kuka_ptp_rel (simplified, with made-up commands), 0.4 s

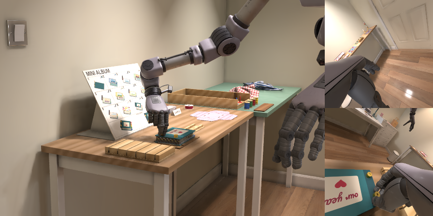R joints 12 36 56 76 -83 -107, 374 -473 49, 1 3 -100, 20 98 4, 8, tips 15 35 124, 22 60 126, 5 57 125, -11 40 62, -27 38 56. L joints 22 23 85 23 -71 -2, 593 425 239, 0 0 -100, -100 0 0, 96, tips 15 12 123, 26 -105 124, 5 -106 125, -16 -106 122, -40 -102 103. Torso joints 770. Base. Camera 1124 891 439, -47 -86 -19, -88 48 1

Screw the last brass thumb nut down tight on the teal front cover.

R: PTP_REL {A1 -21.88, A2 2.39, A3 24.76, A4 -6.68, A5 37.70, A6 52.26}
R: GRIP(0.0)
R: SET_thumb({thumb_x 0.0, thumb_y 2.3, thumb_z -1.1})
R: SET_index({index_x -1.0, index_y -0.7, index_z -0.9})
R: SET_middle({middle_x 0.0, middle_y -1.4, middle_z -0.9})
R: SET_ring({ring_x -0.1, ring_y 1.0, ring_z -3.1})
R: SET_little({little_x -0.1, little_y 1.0, little_z -3.3})
L: PTP_REL {A1 0.10, A2 0.02, A3 -0.08, A4 0.01, A5 0.00, A6 -0.04}
